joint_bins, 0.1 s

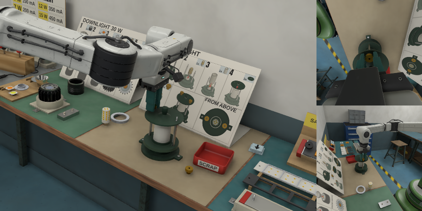R joints 83 80 -93 84 -99 86 96, 739 -323 1005, 0 0 -100, 100 -8 0, 24. Torso joints 522. Camera -275 -771 1552, 83 35 -44, 43 -90 10

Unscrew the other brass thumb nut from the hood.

128 130 126 128 130 126 88 0 128
